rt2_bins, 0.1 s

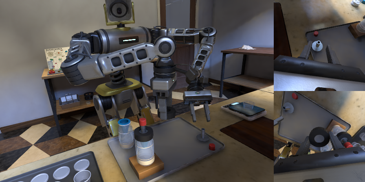R 512 -126 175, 1 0 -100, 53 -85 0, 57. L 513 60 80, 61 -49 -63, -63 -78 0, 43. Base. Camera 890 -473 429, -80 51 -33, 56 83 -8

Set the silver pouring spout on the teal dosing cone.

0 128 120 140 128 128 136 137 128 128 128 128 128 128 155 128 128 128
